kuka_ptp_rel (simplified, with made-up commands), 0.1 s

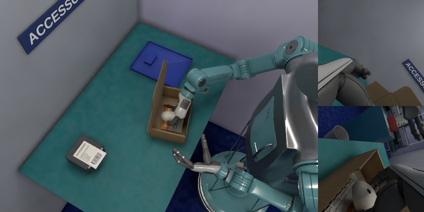R joints 27 23 -32 107 46 -69 -57, 476 -88 861, 42 -2 -91, 5 100 0, 49, tips 15 12 124, 21 76 125, 4 76 125. L joints -25 2 -14 135 15 -13 81, 399 96 1024, 60 -79 15, -80 -58 12, 96, tips 15 12 123, 21 -106 124, 4 -106 125. Torso joints 326. Base. Camera 478 452 1902, 6 -49 -87, -98 -17 3

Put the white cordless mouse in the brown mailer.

R: PTP_REL {A1 -0.35, A2 -0.11, A3 -0.25, A4 -0.90, A5 -0.10, A6 0.99, A7 -0.64}
R: GRIP(34.2)
